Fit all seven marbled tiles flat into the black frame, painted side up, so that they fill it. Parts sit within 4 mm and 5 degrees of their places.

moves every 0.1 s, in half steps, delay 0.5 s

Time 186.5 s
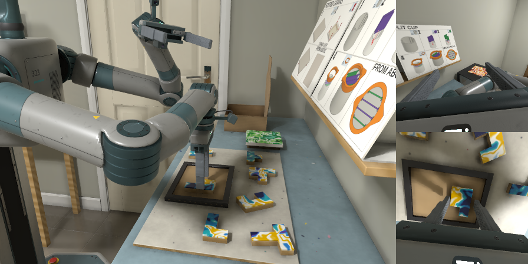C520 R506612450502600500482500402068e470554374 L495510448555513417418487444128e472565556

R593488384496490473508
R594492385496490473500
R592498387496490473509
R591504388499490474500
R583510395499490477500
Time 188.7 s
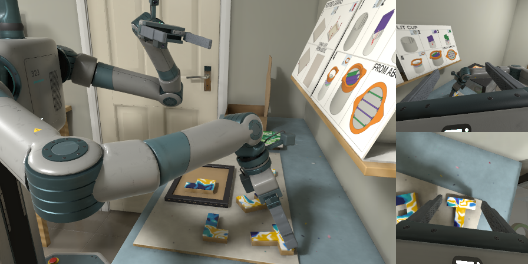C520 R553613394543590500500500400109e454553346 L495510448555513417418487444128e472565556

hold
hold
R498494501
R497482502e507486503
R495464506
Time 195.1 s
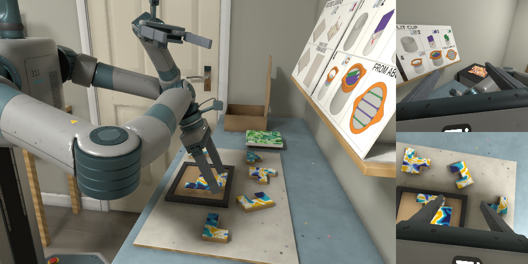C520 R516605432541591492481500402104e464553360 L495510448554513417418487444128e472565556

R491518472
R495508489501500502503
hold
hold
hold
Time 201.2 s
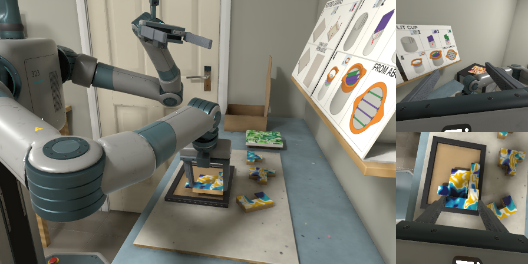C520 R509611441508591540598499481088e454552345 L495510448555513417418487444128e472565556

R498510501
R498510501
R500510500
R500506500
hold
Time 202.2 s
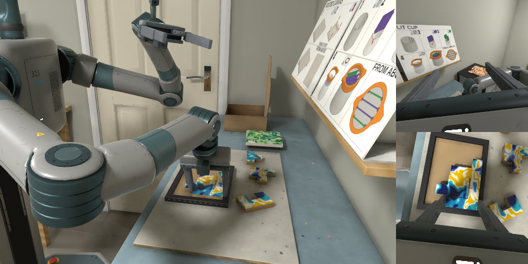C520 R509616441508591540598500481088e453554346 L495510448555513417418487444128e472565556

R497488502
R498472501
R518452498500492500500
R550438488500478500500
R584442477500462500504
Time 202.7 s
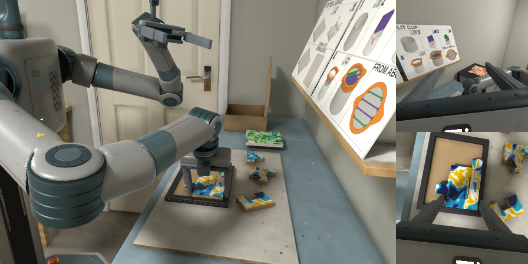C520 R509616441508591540598500481097e453555346 L495510448555513417418487444128e472565556

R606456471500452500500
R614474469500448500508
R608490470500452500500
R599502471499456498500
R581512477499462498504
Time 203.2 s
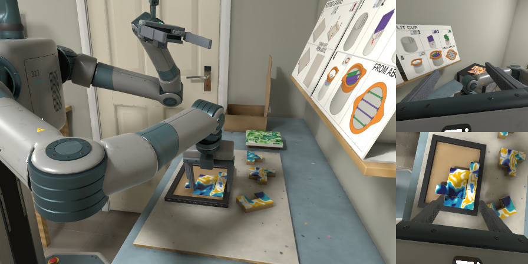C520 R512610440506591540599500485097e455552347 L495510448555513417418487444128e472565556

R560520481499472498500
R535524488499482498500
R517518493
hold
hold
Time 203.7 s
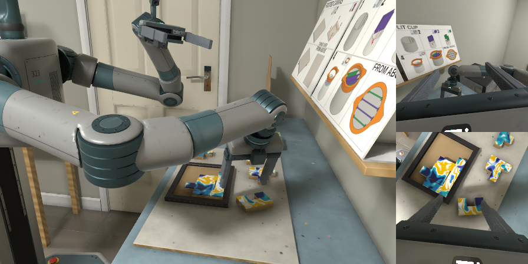C520 R535605434491591541598501520105e467548364 L495510448555513417418487444128e472565556

hold
hold
R495518503499500498500
R493534504
R493546504
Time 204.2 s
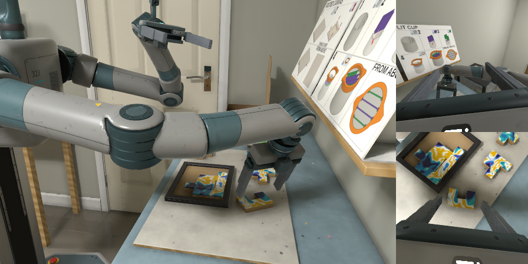C520 R544609431485591539594501534109e472547377 L495510448555513417418487444128e472565556

R497540502
R497530502
R496520501
hold
R497502499500500500470
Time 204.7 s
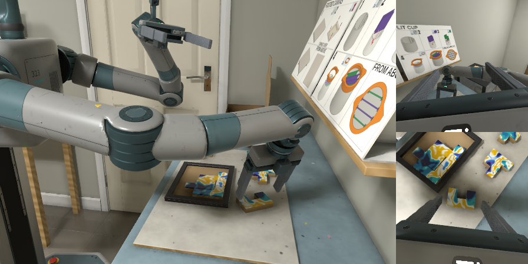C520 R543611431486591539594500534109e472549377 L495510448555513417418487444128e472565556

hold
hold
hold
R497494502
R497482502
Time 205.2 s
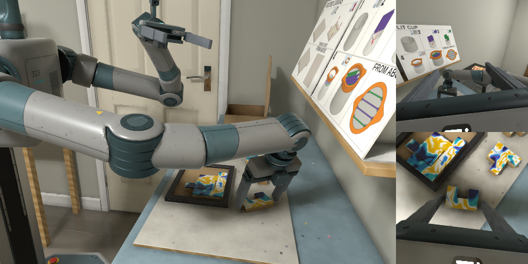C520 R543618432486591539594500534109e472552377 L495510448555513417418487444128e472565556

R495466503500504500500
R482448510499520498500
R464442518500540500500
R446450524500558500500
R435462529503570501500
R430476533503576501500e452492412
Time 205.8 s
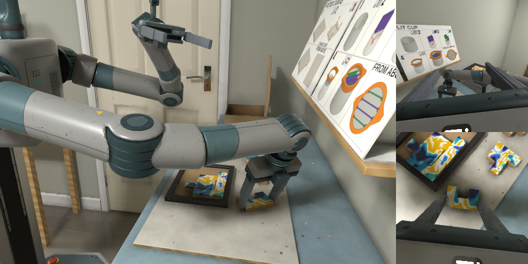C520 R543618431486591539594500534088e472552377 L495510448555513417418487444128e472565556

R428482532503578501500e457490425
R428486532503578501500
R426490531503580501500
R428492529503580501500
R428494529503580501500
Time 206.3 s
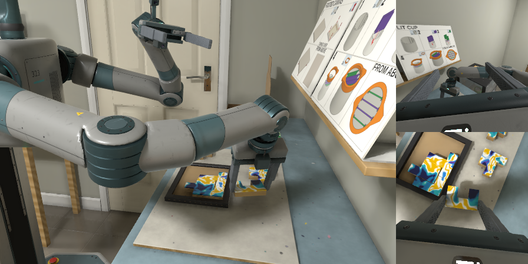C520 R536608435499592540600499505088e465549362 L495510448554513417418487444128e472565556

R428494529501578502500
R427496528501578502500
R426498526500580500500
R426500523500580500500
R426504526500580500500
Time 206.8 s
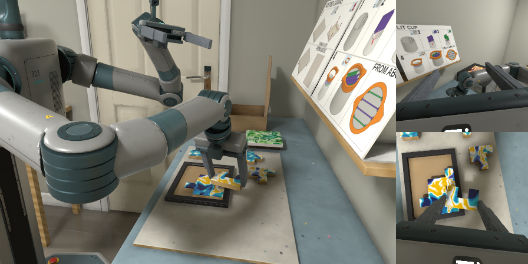C520 R522606441522591535586499449088e457547349 L495510448554513417418487444128e472565556

R425506524500580500500
R425512524500578500500
R430514521500574500500e542516590
R442518518500558500500e536494575
R459520511498542501500e529476553
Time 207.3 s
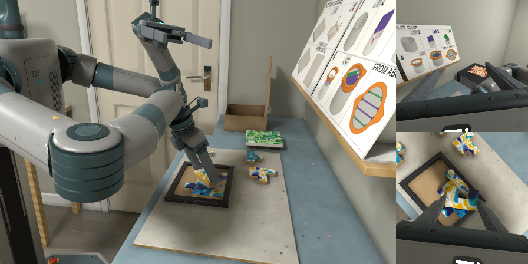C520 R507605447538591518544499410088e460549353 L495510448554513417418487444128e472565556

R476514504e516480530
Re506490513
hold
hold
hold
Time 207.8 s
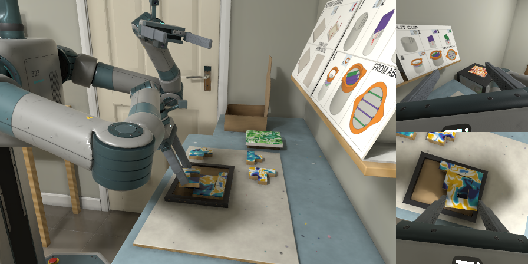C520 R493608451542591498495500400088e468553370 L495510448555513417418487444128e472565556

hold
hold
hold
R497500499
hold
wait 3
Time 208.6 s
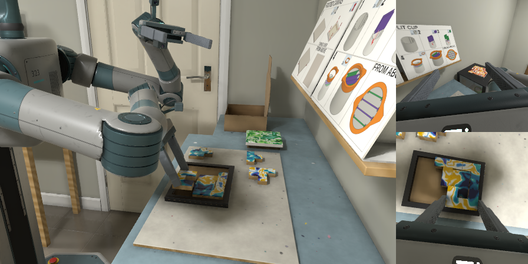C520 R489610452540591492482499402088e471550373 L495510448555513417418487444128e472565556

R499500498500502500500
R499504498
R499506498
R497508499
R498510501
R498510501
R498510501
R497510499
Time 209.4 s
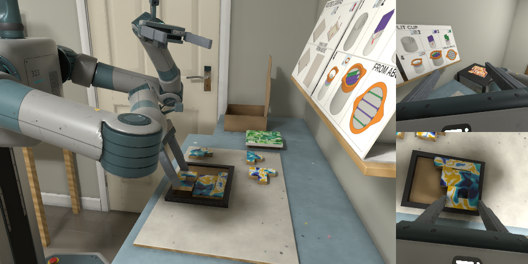C520 R489611451540591492481499402088e470551373 L495510448555513417418487444128e472565556

R497510499
R497510499
R499510498
R499510498
hold
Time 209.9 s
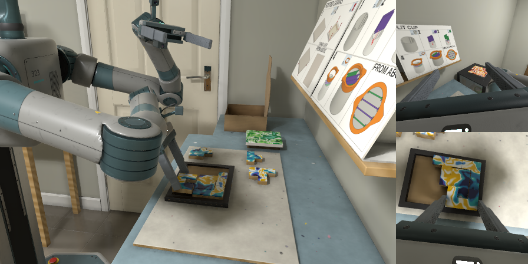C520 R489613452540591491481499402088e470552373 L495510448555513417418487444128e472565556

hold
hold
R497500499500500500510
R497500499500500500509
hold
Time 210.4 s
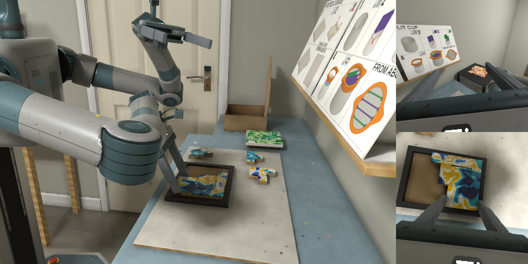C520 R489616451540591491481499402088e470554373 L495510448555513417418487444128e472565556

R498498501
R498496501
R498482501
R504466502
R531452510e510464508
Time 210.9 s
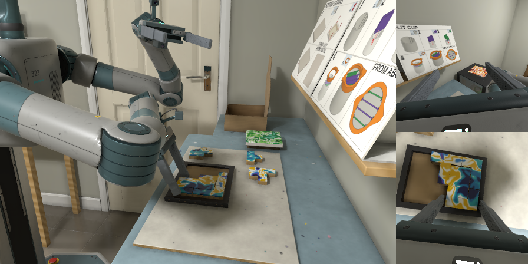C520 R489616451540591492481499402097e469555373 L495510448555513417418487444128e472565556

R563446522499500498503e515458519
R598454535e519460531
R617464541501500497500e519468543
R629476543
R633482543501500497504
R634488544
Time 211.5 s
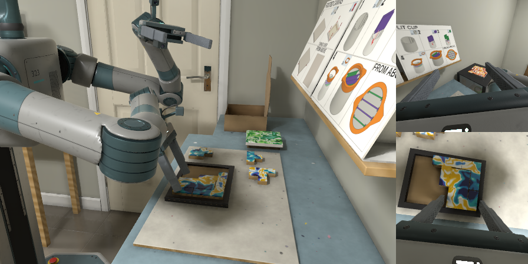C520 R491612452540591492481499402097e470552373 L495510448555513417418487444128e472565556

R634492544
R634496544501498494500
R634500544501498494505
R630506542
R622512541
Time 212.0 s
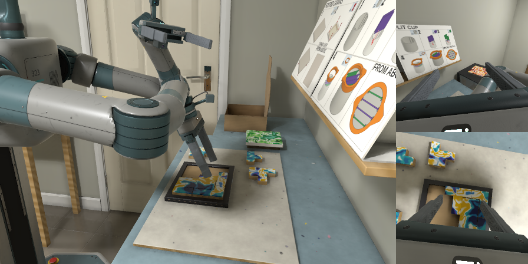C520 R515605459541591491481499402104e474545382 L495510448555513417418487444128e472565556

R593518531501500494500
R561522522
R530516509
hold
hold
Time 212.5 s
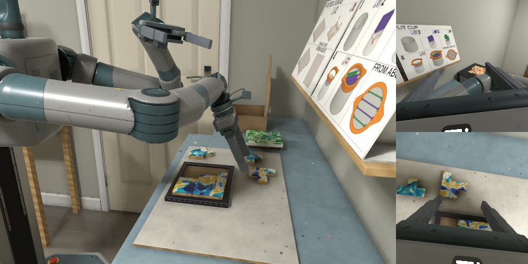C520 R541605468541591491481499402109e478544399 L495510448555513417418487444128e472565556

hold
hold
R499518498
R501536494
R501546494
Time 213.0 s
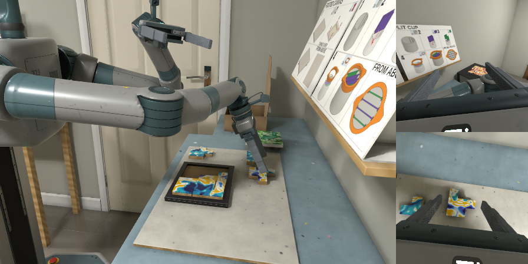C520 R557609473542590491481500402109e479545409 L495510448555513417418487444128e472565556

R499542496
R499528498
R499518498
R499508498
R497504499500500500470
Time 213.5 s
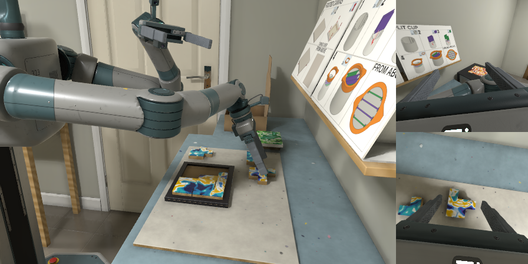C520 R557610473543590492481500402109e478547409 L495510448555513417418487444128e472565556

R497500499
hold
hold
R497496499
R497482499
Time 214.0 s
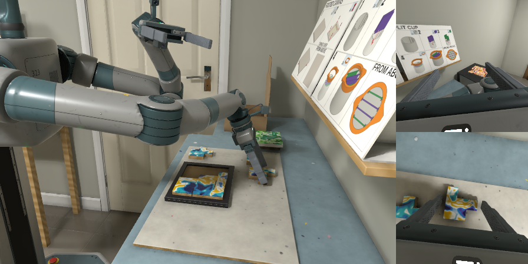C520 R558618473543590492481500402109e478550410 L495510448555513417418487444128e472565556

R494466499500496500500
R476446500500482500500
R454438500500464500500
R431446501500444500500
R416460501501432502500e489478399
R407476502501426502500
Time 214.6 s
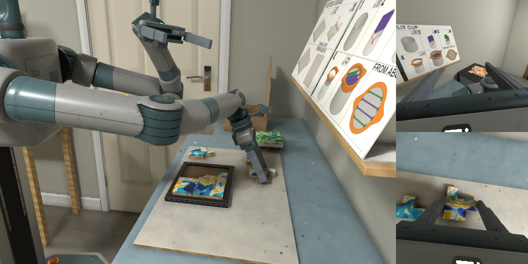C520 R557617473543590492481500402088e478550410 L495510448555513417418487444128e472565556

R403484503501424502500
R401488504499422503500
R400490503499422503500
R399494504499422503500
R397498502501422502500
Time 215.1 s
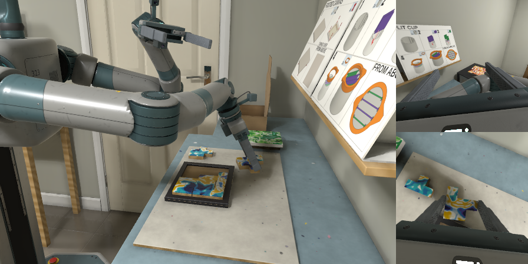C520 R546607473544590506514499401088e477545396 L495510448554513417418487444128e472565556

R397502502501422502500
R398504499501422502500
R399510501500424500500
R403514500501428502500
R423520501501442502500e488512479
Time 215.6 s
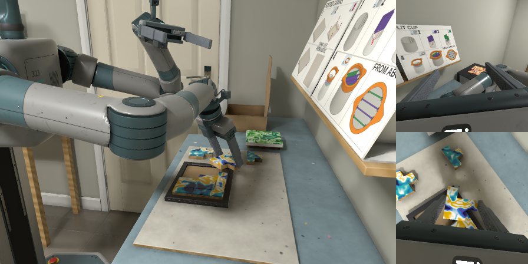C520 R526605474534590527564499423088e473544377 L495510448554513417418487444128e472565556

R448522499501460502500
R471516500
hold
hold
R497498499500498500500
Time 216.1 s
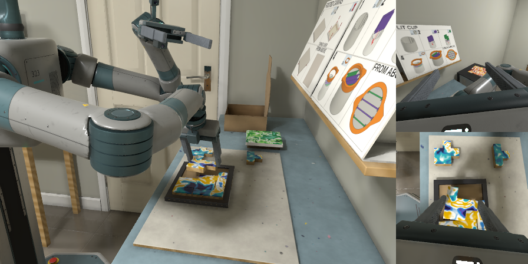C520 R505607473514590541595499468088e468546366 L495510448554513417418487444128e472565556

hold
R498498501
hold
hold
hold
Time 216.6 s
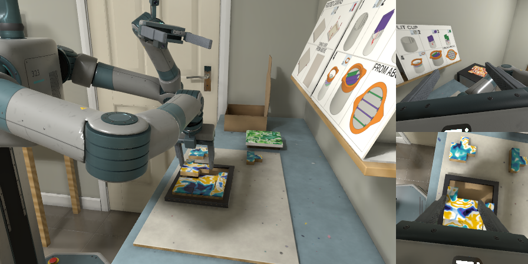C520 R501610473508590543598500481088e467547364 L495510448555513417418487444128e472565556

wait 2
R497500502
R496502505
R495506506
R496508505
R497510502
R498510501
R498508501
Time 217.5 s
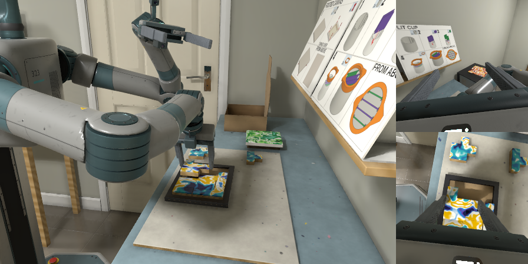C520 R501610474508590543598500481088e467548364 L495510448555513417418487444128e472565556

R498508501
R497508499
R497510499
R497510499
R496508498
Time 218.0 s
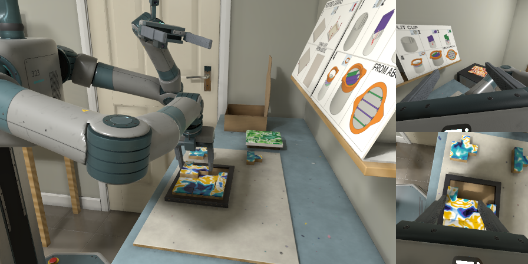C520 R500612474508590543598500481088e467549365 L495510448555513417418487444128e472565556

R495508496
R495506496
hold
hold
R498500501
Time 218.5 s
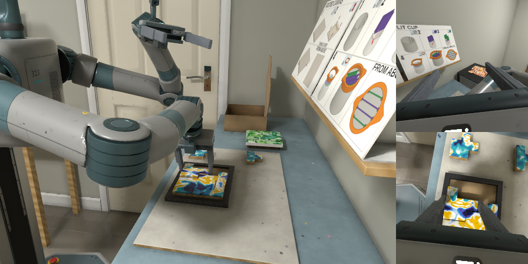C520 R500615474508590543598500481088e467550365 L495510448555513417418487444128e472565556

hold
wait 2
R498498501500502500510
R498498501500502500509
hold
hold
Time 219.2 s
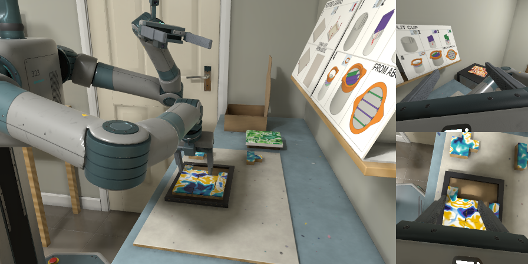C520 R500616474508590543598500481088e466551365 L495510448555513417418487444128e472565556

R497490499
R497476499
R492454491499502498500
R481432472499508498500
R466418450500514500500
R454416429498520501500
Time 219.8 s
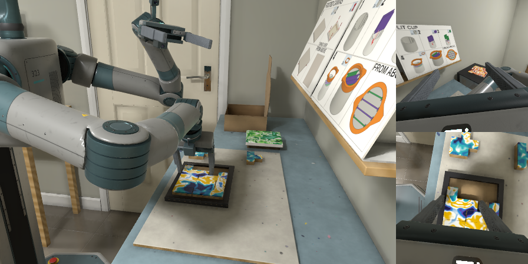C520 R500616474508590543598500480097e466551365 L495510448555513417418487444128e472565556

R445420416498524501500e455450419
R443426408498526501500e448450419
R442428407498528501500e441452417
R440430405498528501500e435454416
R440434405498528501500 L502506506501498502496
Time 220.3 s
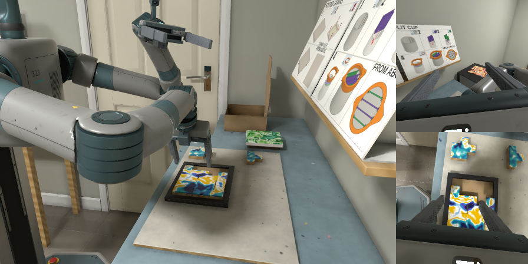C520 R497605468511590542597499475097e465546360 L495510448554513417418487444128e472565556

R440438405498526501500 L510518515502496506500
R448446419499522503500 L527540530505490511492
R458458439499518503500 L547570548508482519500
R474474462 L563596564511476527497
R486488483498506501500 L573612576514472531500
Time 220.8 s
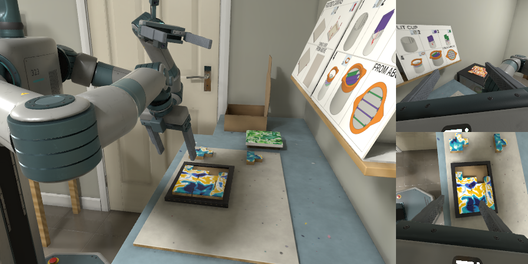C520 R485589449520590539590499457097e454535343 L495510448554513417418487444128e472565556

L576618579517472532496
R497498499 L574620580520472533500
L573618579521472531496
L571618580521474531500
L571620580521474531500
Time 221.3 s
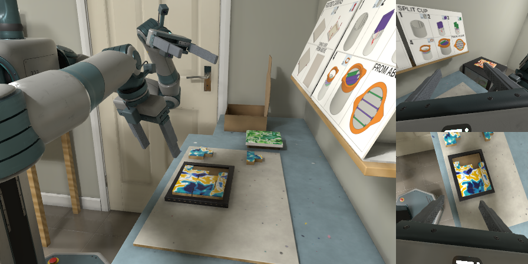C520 R476580435524590536583500445097e440529330 L504523456561524424427480435117e469570561

L572620581523474530500
L569620581525476529500
L567620580526476531500
L566620579526478531500
L566620579527478530500
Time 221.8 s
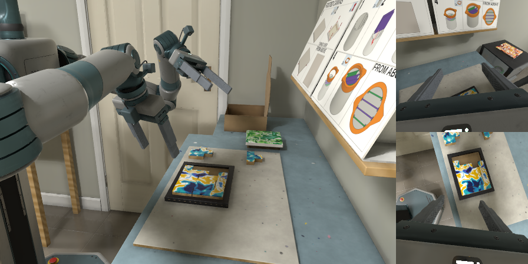C520 R476580434524591535583500444097e439529329 L520548472565548442446476419109e464575570

L566620579529480529500
L563620578528482527500
L561618575528484527500
L557616573527486525500
L546602561523488520500
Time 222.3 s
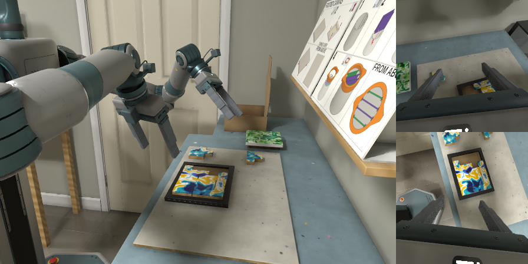C520 R476580434524591535583500444097e439529329 L534572487561569461464480409109e462576574

L532578544517492515500
L517548525
L508522512504498502500
L501506504
hold
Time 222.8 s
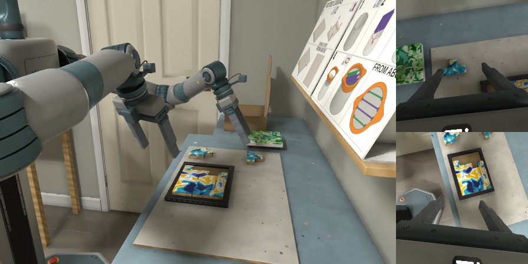C520 R476580434524591535583499444097e439529329 L549600505546587486480495402109e463575571

hold
hold
hold
hold
L497496502
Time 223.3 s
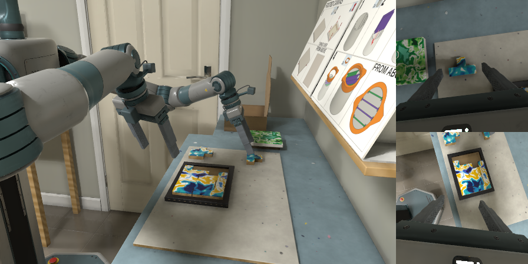C520 R476580434524591535583500444097e439529329 L552609509542590493483500401109e464575569

hold
hold
L497496499
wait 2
L501516502
L505536504
L505548504
L504542502
L499530503
L498518501
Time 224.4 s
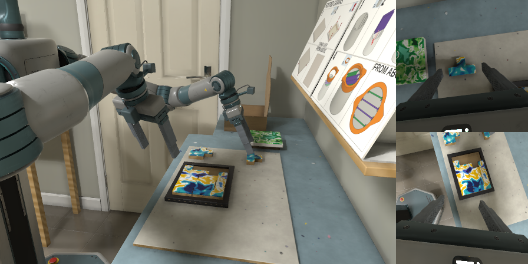C520 R476580434524591535583500444097e439529329 L552608509542590492483500401109e464575569

L497508502
L498502501500500500470
hold
hold
hold
